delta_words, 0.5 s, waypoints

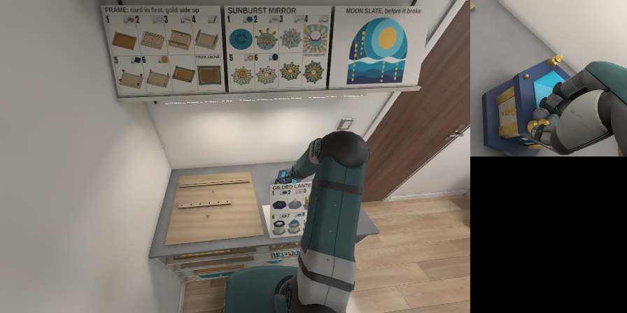R 311 734 569, 9 99 -9, 12 8 99, 4, tips 16 38 123, 24 57 125, 7 57 125. Base. Camera 1706, 0 68 74, 100 0 0

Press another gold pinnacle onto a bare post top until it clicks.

R right 2 down 11 close 4t500510497i498495498m499493497 B500500500
